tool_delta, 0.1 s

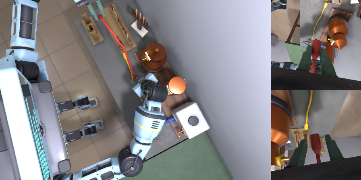R 1 978 119, -39 83 40, -73 -2 -68, 42. L -143 754 340, 26 85 -47, 89 -1 46, 20. Camera 2004, 0 100 6, 100 0 0

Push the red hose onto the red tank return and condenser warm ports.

R500500500500500500460 L500500500500500500480
